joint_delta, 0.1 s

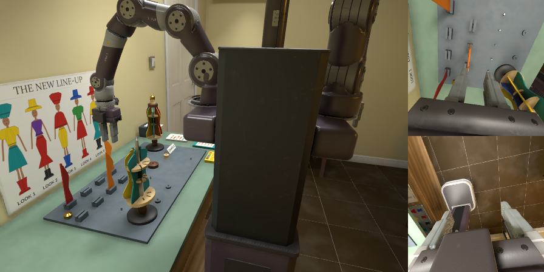R joints 21 -5 45 115 0 25 -21, 304 -278 350, 0 0 -100, 0 -100 0, 94. L joints 90 32 34 87 -1 28 91, 61 582 263, 0 -2 -100, 0 -100 2, 32. Torso joints 883. Base. Camera -712 -6 621, 90 24 -35, 26 -96 2

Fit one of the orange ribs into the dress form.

R500500500500498500501500 L492559489445504500503500
